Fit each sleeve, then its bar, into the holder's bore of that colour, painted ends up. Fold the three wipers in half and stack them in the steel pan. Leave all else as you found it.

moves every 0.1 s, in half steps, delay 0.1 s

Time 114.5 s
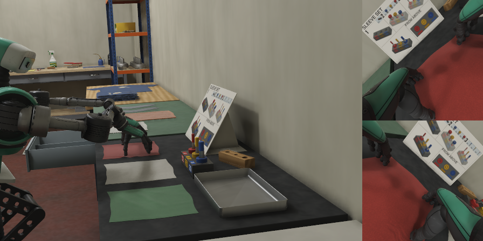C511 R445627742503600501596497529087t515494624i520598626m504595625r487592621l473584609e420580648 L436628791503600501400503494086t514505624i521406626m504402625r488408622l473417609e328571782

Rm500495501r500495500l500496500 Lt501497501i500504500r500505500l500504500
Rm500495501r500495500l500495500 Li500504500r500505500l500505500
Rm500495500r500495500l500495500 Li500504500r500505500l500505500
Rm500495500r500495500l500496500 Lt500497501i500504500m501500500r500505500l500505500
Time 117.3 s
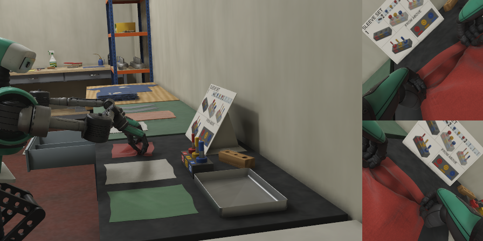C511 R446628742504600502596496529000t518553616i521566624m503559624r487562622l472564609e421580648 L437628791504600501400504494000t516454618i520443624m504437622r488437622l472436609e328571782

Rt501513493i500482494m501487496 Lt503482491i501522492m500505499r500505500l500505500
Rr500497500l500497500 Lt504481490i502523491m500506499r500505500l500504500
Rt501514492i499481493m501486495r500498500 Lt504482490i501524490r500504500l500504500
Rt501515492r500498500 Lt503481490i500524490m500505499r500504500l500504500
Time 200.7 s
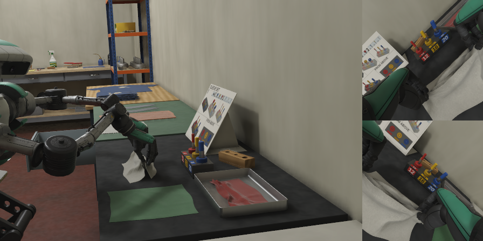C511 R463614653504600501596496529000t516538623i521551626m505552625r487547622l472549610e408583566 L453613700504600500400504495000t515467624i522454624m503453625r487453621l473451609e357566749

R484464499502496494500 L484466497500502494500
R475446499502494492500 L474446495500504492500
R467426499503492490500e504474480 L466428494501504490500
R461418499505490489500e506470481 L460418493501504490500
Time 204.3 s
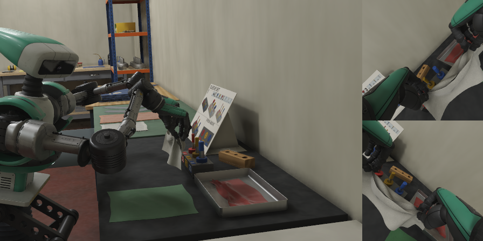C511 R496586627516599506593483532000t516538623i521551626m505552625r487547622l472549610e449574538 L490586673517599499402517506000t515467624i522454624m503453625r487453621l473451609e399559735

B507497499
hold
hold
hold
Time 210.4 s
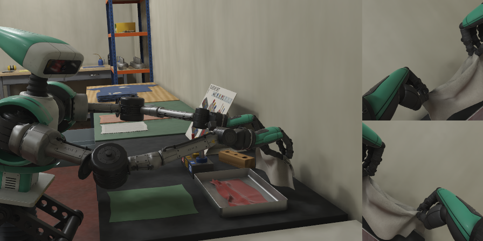C511 R573594581561576522572435526000t516538623i521551626m505551625r487547622l472549610e449584534 L565594628565576500424565500000t515467624i521454624m504453626r487453621l473451609e449570682

R460532493494504513500 L459530496500496513500
R443526490494502519500 L442524493500498521500
R432526489494500521500 L432526491499500525500
R432528489494500521500e472510452 L432530489500500523500
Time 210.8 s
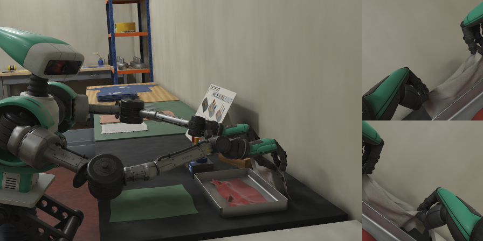C511 R567602579556581518577441525000t516538623i521551626m505551625r487547622l472549610e445590529 L558602627559581502419559498000t515467624i521454624m504453626r487453621l473451609e448572685

R434532489494500521500 L432534489500500521500
R434536489494500519500 L434536489501500519500e491500522
R436538490495500517500 L436538490499498518500
R441536489495500517500 L442536491499498518500
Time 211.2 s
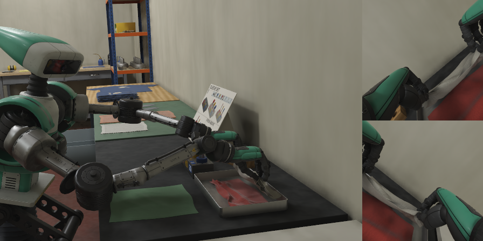C511 R551610577543589514585455527000t516538623i521551626m505551625r487547622l472549610e438594519 L543610625545589502411545497000t515467624i521454624m504453626r487453621l473451609e446573691

R446536491495500517500 L446536491499500518500
R452536492495500517500 L452534492501500519500
R454536493493500517500 L454536493501500519500
R456534493495500517500 L457534492499500516500e497504503
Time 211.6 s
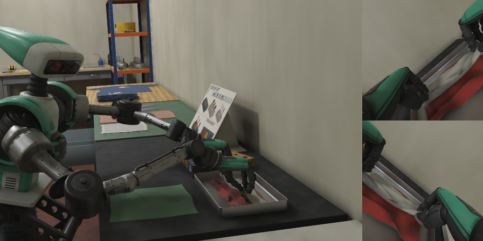C511 R541616575534593511589464528000t516538623i522551626m505551625r487547622l472549610e434595515 L533617623535594501406535497000t515467624i522454624m504453626r487453621l473451609e445575693

R462530493496500515500 L464530494500500515500e499502504
R473520494497500512500 L474520497499500510500
R486514498 L484512497500500506500
hold
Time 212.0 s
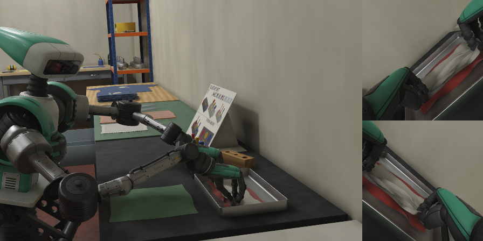C511 R534623573525597508592474529000t516538623i522551626m505552625r487547622l472549610e432596512 L525623622526597501403526496000t515467624i522454624m504453626r487453621l473451609e444576694

hold
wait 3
L502500501
R500500500
hold
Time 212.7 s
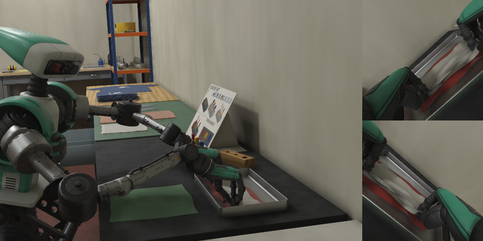C511 R533623573524597507592475529000t516538623i522551626m505552625r487547622l472549610e432596512 L525624622525597501403525496000t515466624i522453625m504452626r487453621l473451609e444576693

hold
Rt504532484i497478489m500492495r500502500l500502500 L500502500t505465483i497518490m501509494r500498501l499498501
Rt501515494i499497498m500502499r500509501l499510501 Lt502482493i499502498m500497498r500491501l497491502
Rt499494500i500512500m500513500r500520502l498518501 Lt501502499i500486501m500484499r499484501l499483501
Rt499486501i499517499m500516500r500519500l500517500 L500500500t500511501i499485500m500481500r500482500l500482500
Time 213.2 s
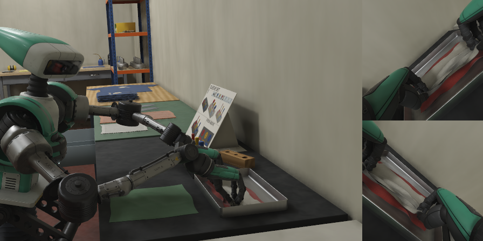C511 R533624573524597507592475529000t516539622i521553626m504555625r487553622l471555610e432596512 L525624622525597501403525496000t515464623i521450625m504448625r487447622l471445610e444576693

Rt499482502i500517498m500515500l501510499 Lt500515502i499480500m500484500
Rt500489502i500509500m500507501l501507499 Lt500510502i500488500m500492500r501493499l501493499
Rt500497501l501504499 Li500495500m500498500
Rm500499500 Lr500498500
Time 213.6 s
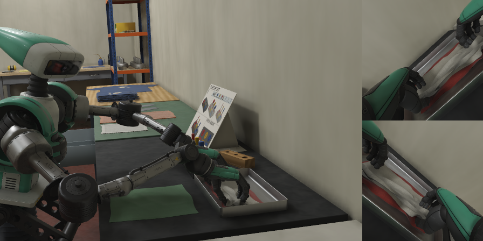C511 R533624573524597507592475529032t515523624i521570625m504570625r487569622l472570609e432596512 L525624622525597501403525496031t515476624i521430625m504430625r488431622l472430609e444576693

R496496499t500498500i500502500m500502500r500504500l501504500 L498494499t500502500i500498500m500497500r500496500l501496500
R492488498 L492488500m500497500
R490480497t500496500i500504500m500504500r500505500l500505500 L490480499t500504500i500495500m500496500r500495500l500495500
R490476499499500502500t500494500i500506500m500506500r500506500l500506500 L490476499499498502500t500506500i500494500m500495500r500494500l500494500
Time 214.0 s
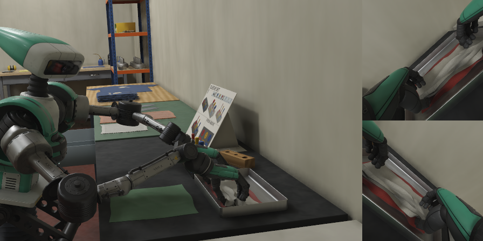C511 R532622573524597507592475529035t515522625i521572625m504572625r487573622l473574609e431596511 L524623621525597501403525496035t515478624i521428625m504428625r488427621l473425609e444576694

R496476499498500508500 L498474499500498508500
R506476502496502515500 L506476502500500515500m500497500
R513474504494502519500 L514476502500500521500
R515476504494502521500 L516476503500498523500
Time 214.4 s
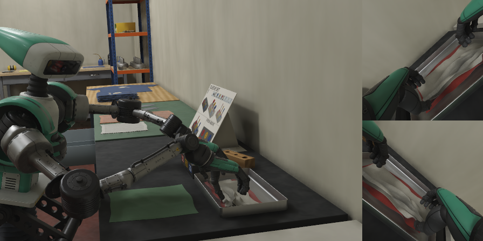C511 R532618573517598505594482529045t515517625i521577625m504577625r487578622l473580609e433593512 L524618622518598501402518496045t515483624i521423625m504423625r488422621l473420609e445573693

R513478504494500519500 L514478502498498520500
R510482503496500513500 L508484500498500514500
R506488502496500507500 L504490499500500508500
hold
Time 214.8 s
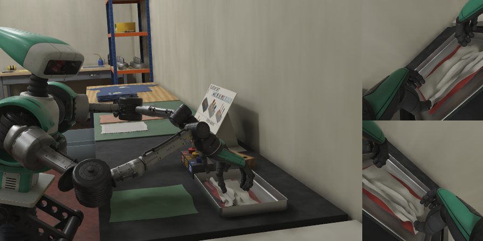C511 R534614574506600502596494529046t515517625i521577625m504577625r487578622l473580609e440589518 L526614622506600500400506495045t515483624i521423625m504423625r488422621l473420609e447571689

hold
hold
hold
R501504504501500502500t500505500i500495500m500495500r500495500l500495500 L502504499498502501500i500501500m500501500r500501500l500501500
R504510509505500506500t501510499i500496500m500498500 L507508496495502503500
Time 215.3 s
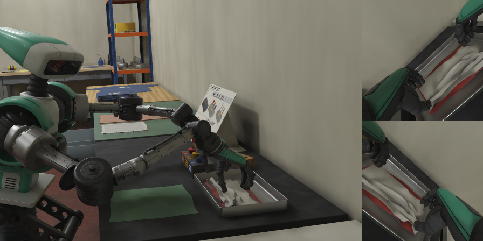C511 R534613574505600501596495529045t515517625i521577625m504577625r487578622l473580609e441588519 L526614622505600500400505495045t515483624i521423625m504423625r488422621l473420609e447570689

R511518520507500510500t500503500i500498500m500498500r500498500l500499500 L517516492490504507500t500499500e500504494
R516522525510500515500t500503500i500498500m500498500r500499500l500499500 L522522490485506510500e501508488
R516526530511498518500t500498500 L524526490482506511500e502514486
R515526527510500515500 L522528490482506511500e502518486
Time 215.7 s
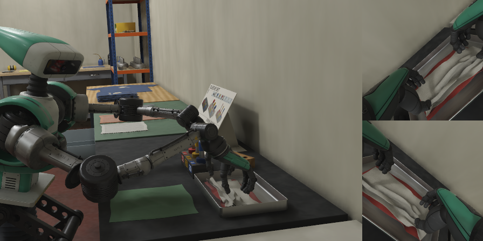C511 R536618579494600508596503529035t515523624i521573625m504573625r487574622l472575609e444588526 L530618620498600491400498498044t515483624i521424625m504424625r488423621l473421609e447572686

R509524519507500510500t500498500 L517524490488504507500
R505522510 L510522495493502504500
R501522502 L503522497
R499522502500500500500 L499522498
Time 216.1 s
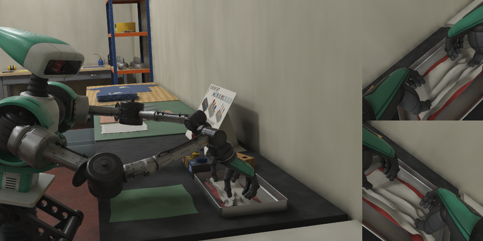C511 R538622582490599511595507530036t515521624i521572625m504573625r487573622l472575609e446588530 L532623618493599485400494501044t515482624i521424625m504424625r488423621l473421609e448574684

R499518502 L498518499
R500514500t500497500i500503500m500503500r500502500l500503500 L499514502t500503500i500497500m500497500r500497500l500497500
R500510500t500491500i500509500m500510500r501509500l500507500 L501512502501500498500t500510500i500492500m500490500r500491500l500492500
R504510501500500500500t500486500i500514500m500518500r501517500l500513500 L504510501t500516499i500489500m500485500r500486500l500490499
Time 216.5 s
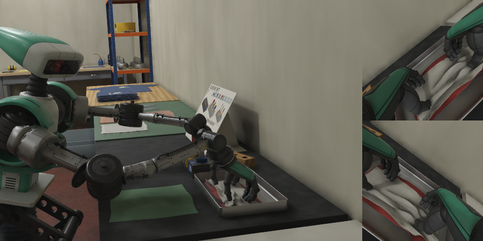C511 R538625582490599511595506530038t515520624i521574625m504572624r487573621l472577609e446589530 L532625618494599484400494501045t515483624i521422625m504423625r488422621l473419609e448576684

R506510502t500488500i500513500m499520500r501519499l501508500 L506510502501500498500t500516499m500484500r500485500
R508510500501500498500t500492500i500510500m499518500r500515499 L506510502t500511499m500487500r500489500l500497500
R506510500i500503500m499512500r500509499l500503499 L506510502500500500500t500501500
R506510500i500499500m500508501 L506510502500498500500t500497501i500501500m500497501r499500500l500501500
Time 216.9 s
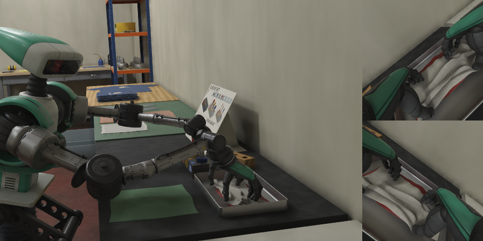C511 R539625582492599512595504530068t515507624i521589626m504591624r488593621l473587609e445590530 L533625618497599485400497501075t515500624i521412625m504408624r488407621l472410609e447576684

R506510500500500500500m500504502r499501500 L506510500500498500500t500491501i500504500m500503501r499509500l500505500
R506510500t500505500i500499500m500500502r499494501l500498500 L506510502500500500500t500487501i500507500m500506501r499510500
R506510500500502500500t500510500i500498500m500496501r500490501 L506510502500500500500t501486500i500507500m500506501r500509501l500503500
R506510500502502501500t501514500i500496500m500495501 L504510501500500500500t500492500m500506501r500507500l500503500
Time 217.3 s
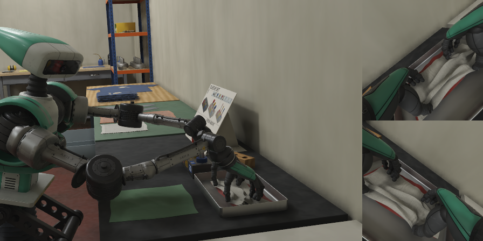C511 R540625582494599512595502530066t515508624i521588626m504592624r487592621l473588609e445590531 L534626618499599485400499501060t515489625i521418625m504411625r487414621l472415609e448577684

R506510500t500510500i500495500m500496501r500493500l500498500 L504510501500498500500i500504500m500506500r500507500l500506500
R504510499500500500500t500504500m500496501r500494500l500496500 Li500503500m500506500r500508500l500507500
Ri500497500m499496501r500493500l500495500 L502508501499500502500i500503500r500507500l500505500
R500508500m499496501r500494500l500495500 L502506501499500502500m500503501l500504500
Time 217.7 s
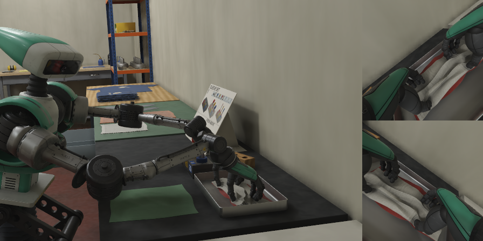C511 R541625583496599513596500529051t515519624i521583626m505587625r488583621l473584609e446590531 L535626618500599485400501500049t515484625i521423625m504418624r488422621l472422609e448577684

R501498498 L500496500i500502500m500503501r500504500l500503500
R501484498i500499500l500498500e505484497 L500484500r500504500l500503500
R501464498m500498500r500498500l500498500 L500464500m500502500
R500448500i500499500m500498500 L500448500i500502500m500502500r500503500l500502500
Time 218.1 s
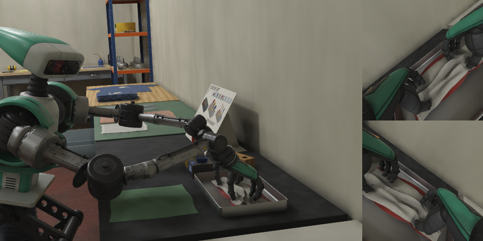C511 R542622583495599513596501529048t515519624i521581626m504583625r488578621l473579609e446588530 L535623618500599485400500500045t515483625i521425625m504421625r488427621l472426609e448575684

R498452501t500490500i500503500m500501500r500507500l500505501 L498450501t500505500i500493500m500497500r500490500l501491500
R498462499t500487500i500507500m500505500r500511500l500509501 L498462501t500511500i500487500m500491500r500485501l500484500
R500480500i500506500 L500482500i500488500m500490500r500485500l501487500
hold
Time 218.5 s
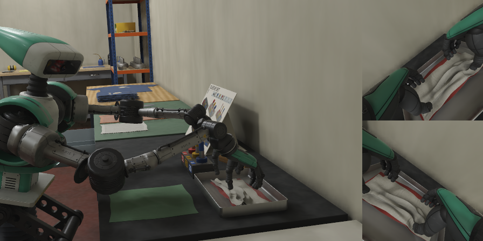C511 R541615583495599513596501529061t515509625i521586626m504586625r488586621l472587610e447585530 L535615618500599484400500500060t515490625i521416625m504416625r488416622l472413609e448573684

Rl500502499 Ll500498500
Li500499500
Lt500501500
R494498500t500495500i500506500m500505500r500505500l500507498 L494496500t500506500i500494500m500495500r500494500l500494498
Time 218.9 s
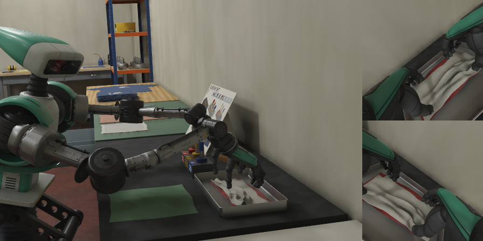C511 R541614583495599513596501529066t515506624i521587626m504588625r488588621l473587610e447585530 L535615618500599484400500500068t515494625i521412625m504411625r487411622l473411609e448572684

R485496502t500490500i500510500m500510500r500510500 L484492499t500509500i500491500m500491500r500491500l500492497e496492515
R467492505498500499500l500507497 L466482501l499492497e494488527
R445486509494500498500l499507497 L448472499
R423482513492500498500 L442472500l500498499
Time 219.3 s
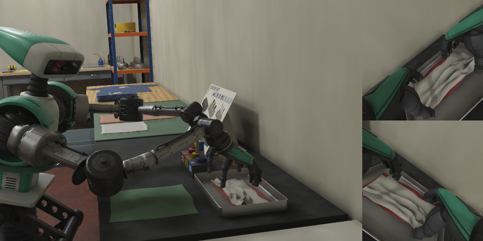C511 R537613583496599512596501529085t515497624i521596626m504597625r488597621l473592608e446586528 L531613618500599484400500500085t515503625i521403625m504403625r487403622l472403606e448571687

R408476517492500498500 L454476499
R399474518490498497500 L473486500
R397474518490498497500e474498459
R404476516492500500500
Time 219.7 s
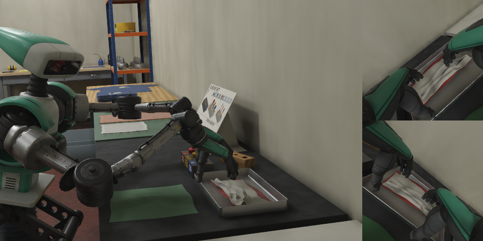C511 R516608587499600505596499529086t515496624i521597626m504597625r488598621l473595607e439589517 L522609618500599484400500500086t515504625i521403625m504403625r487402622l473403606e445570693

R414478515492500500500
R432484511494500500500
R454488509496498501500
R474492503
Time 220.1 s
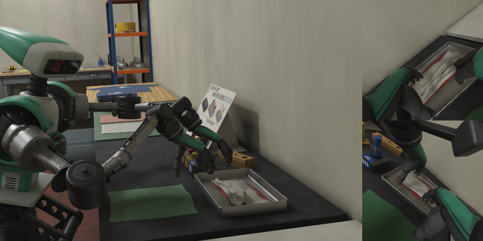C511 R503605589500600501596499529086t515496624i521597626m504597625r488598621l473595607e437588514 L522609618500599484400500500086t515504625i521403625m504403625r487402622l473403606e445570693

hold
R498500501500500500500
R499500502
hold
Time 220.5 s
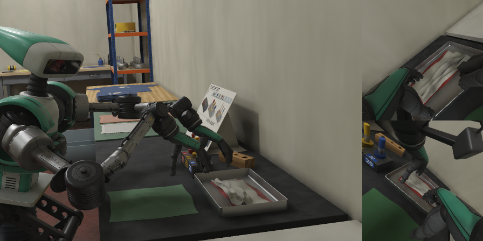C511 R501604589500600500596500529086t515496624i521597626m504597625r488598621l473595607e437588513 L523609618500599484400500500086t515504625i521403625m504403625r487402622l473403606e445570693

B499499500
B494495500
B484487499
L495496496 B473479499
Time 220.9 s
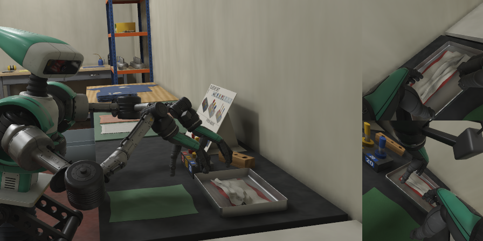C511 R500605589500600500596500530086t515496624i521597626m504597625r488598621l473595607e436588513 L522609617499599484400499500086t515504625i521403625m504403625r487402622l473403606e445570692

B465472499
B462469499
B463470498
B469475498
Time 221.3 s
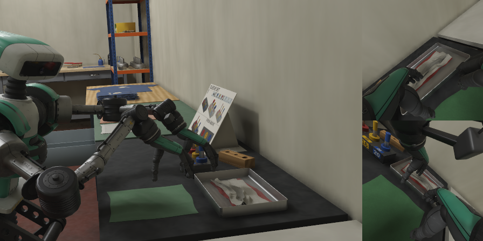C511 R485604576500600500596500529086t515496624i521597626m504597625r488598621l473595607e423588502 L507608604500599484400500500086t515504625i521403625m504403625r487402622l473403606e433570681

B478482499
hold
hold
hold
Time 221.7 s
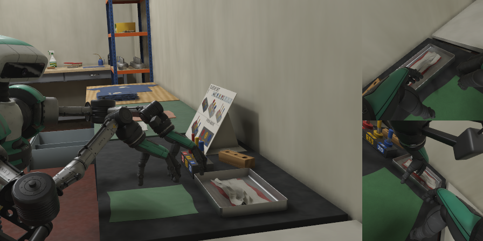C511 R477604568501600501596499529086t515496624i521597626m504597625r488598621l473595607e414588493 L499608597500599485400500501086t515504625i521403625m504403625r487402622l473403606e423570673

hold
hold
hold
hold
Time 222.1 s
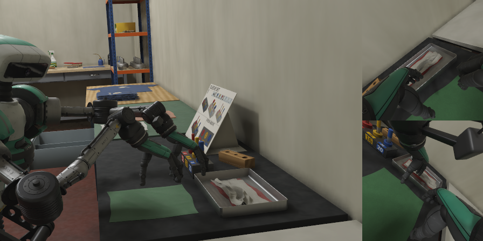C511 R478604569500600500596500529086t515496624i521597626m504597625r488598621l473595607e414588494 L500609598500599484400500501086t515504625i521403625m504403625r487402622l473403606e424570673

hold
hold
hold
hold
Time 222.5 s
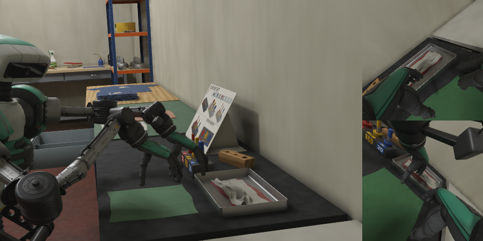C511 R479604569500600500596500529086t515496624i521597626m504597625r488598621l473595607e414588494 L500609598499599484400500501086t515504625i521403625m504403625r487402622l473403606e424570673

L488498507502500501500
L477496516504498499500
L453492532506498500500
L433488545508496500500
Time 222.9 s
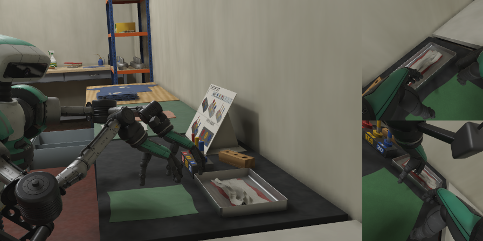C511 R478604569500600500596500529086t515496624i521597626m504597625r488598621l473595607e414588494 L497608600500599486400500500086t515504625i521403625m504403625r487402622l473403606e423570675

L415486556512496501500
L407486560515496500500e461484564
L410486559515496500500
L420488554512496501500
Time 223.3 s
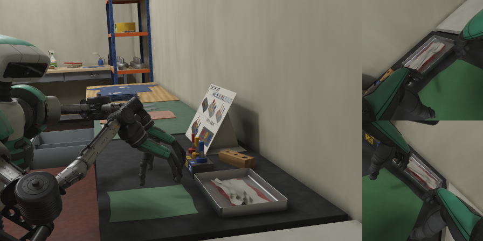C511 R478604569500600500596500529086t515496624i521597626m504597625r488598621l473595607e414588494 L480606611501600494400501497086t515504625i521403625m504403625r487402622l473403606e416568687

L441492539510498503500
L462494524
L482498511503498503500
hold
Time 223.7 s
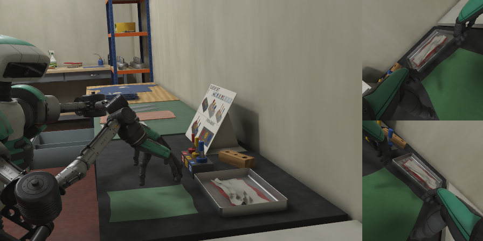C511 R478604569500600500596500529086t515496624i521597626m504597625r488598621l473595607e414588494 L470604618501600499400501496086t515504625i521403625m504403625r487402622l473403606e410567695

hold
hold
R500510500 L500510500
R499526502501500498500 L500526500501500498500
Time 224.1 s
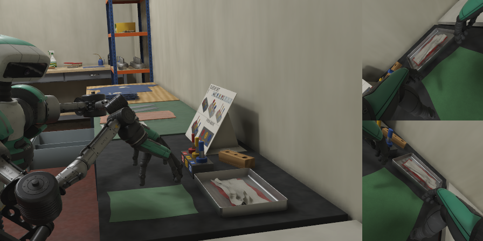C511 R478604569500600500596500529086t515496624i521597626m504597625r488598621l473595607e414588494 L469604619500600500400500495086t515504625i521403625m504403625r487402622l473403606e410567695

R498552501 L500552500
R498572501501500496500 L502570501499500496500e493522504
R498578499 L502576501499500496500
R500570500 L500568500
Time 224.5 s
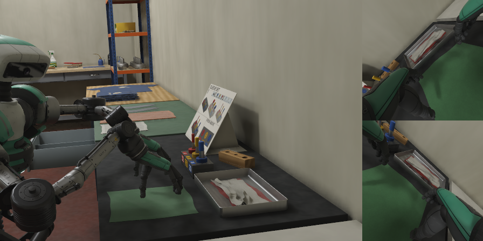C511 R478616570502600501596498529086t515496624i521597626m504597625r488598621l473595607e411592493 L470616619502600500400502495086t515504625i521403625m504403625r487402622l473403606e409570695

R500558500 L498558499501500498500
R500548500 L499546502
R498532499 L499532502
R498520499 L500520500
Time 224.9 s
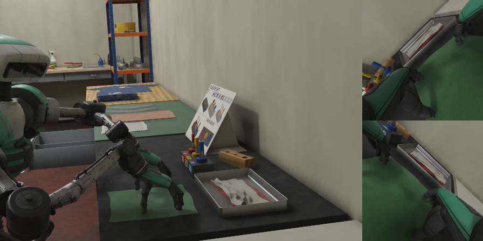C511 R479627570502600501596498529086t515496624i521597626m504597625r488598621l473595607e408597492 L470627619503600500400503495086t515504625i521403625m504403625r487402622l473403606e408575695

R498514501 L500510500
hold
hold
R498512499m501500500
